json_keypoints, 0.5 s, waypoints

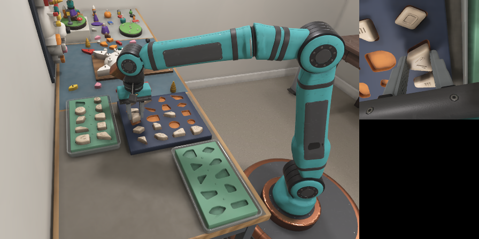R 707 -277 52, 0 0 -100, 100 2 0, 32. Base. Camera 824 493 673, -27 -72 -64, -95 31 6
{"arm": {"points": [707.7, -277.0, 172.3, 681.4, -277.0, 52.3, 733.6, -276.2, 52.2]}, "base": [0.0, 0.0, 0.000]}

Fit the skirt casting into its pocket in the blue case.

{"arm": {"points": [708.0, -277.0, 156.0, 697.8, -276.9, 36.1, 717.8, -276.6, 36.0]}, "base": [0.1, 0.0, 0.000]}
